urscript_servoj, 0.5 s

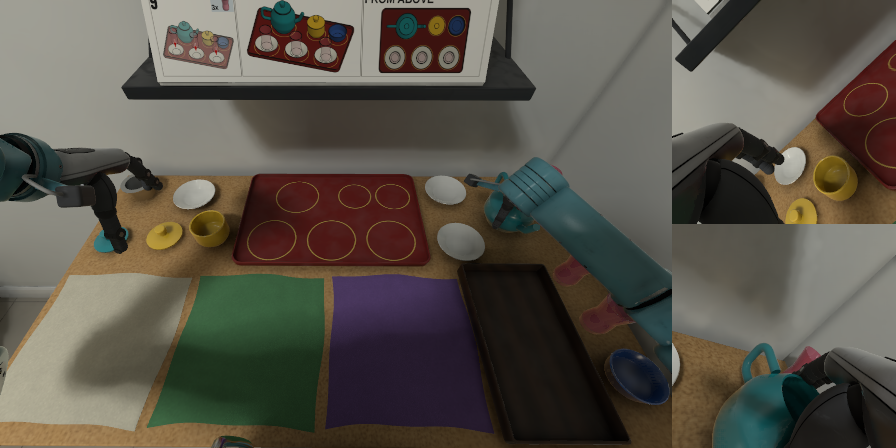R joints 41 40 -37 96 3 -87 75, 578 -384 49, 15 -14 -98, 69 -70 21, 96, tips 15 -11 124, 21 106 124, 4 102 126. L joints 33 37 -1 137 41 -115 30, 433 294 200, 0 0 -100, -100 0 0, 96, tips 15 12 123, 21 -106 124, 4 -106 125. Torso joints 283. Base. Head 0 52. Camera 153 0 530, 61 0 -79, 0 -100 0
servoj([0.7094, 0.7065, -0.6454, 1.6815, 0.0512, -1.5167, 1.3057]) # right
rq_move(0) # right
set_thumb([0.015, -0.011, 0.124]) # right
set_index([0.021, 0.106, 0.124]) # right
set_middle([0.004, 0.102, 0.126]) # right
servoj([0.5792, 0.6520, -0.0115, 2.3960, 0.7100, -2.0074, 0.5222]) # left
rq_move(0) # left
set_thumb([0.015, 0.012, 0.123]) # left
set_index([0.021, -0.106, 0.124]) # left
set_middle([0.004, -0.106, 0.125]) # left
set_torso([0.283])
set_base([0.000, 0.000, 0.0000])
set_head([0.0013, 0.9086])

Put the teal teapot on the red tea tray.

servoj([0.7343, 0.7161, -0.6262, 1.7213, 0.0746, -1.5667, 1.2771]) # right
rq_move(28) # right
set_thumb([0.016, 0.010, 0.127]) # right
set_index([0.020, 0.092, 0.128]) # right
set_middle([0.004, 0.099, 0.126]) # right
servoj([0.5778, 0.6523, -0.0102, 2.3969, 0.7103, -2.0069, 0.5221]) # left
